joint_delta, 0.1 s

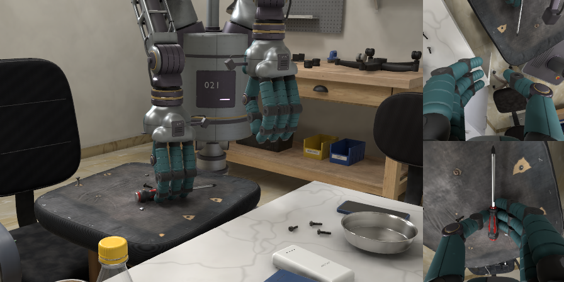R joints 5 67 1 81 -38 36 5, 758 -183 -6, 0 0 -100, 93 37 0, 19, tips 0 -25 232, 37 17 235, 0 22 234, -37 27 234. L joints -23 59 -24 85 1 42 30, 763 77 162, 0 0 -100, -93 -37 0, 53, tips 0 42 232, 37 -40 235, 0 -40 235, -37 -40 235. Torso joints 175. Camera 2074 -178 461, -97 8 -25, 8 100 1

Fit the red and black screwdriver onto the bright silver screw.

R500501499499500500500502t500499499i500502499m500502499r500501500 L500500500499500501500495t500495499i500503499m500503499r500503499
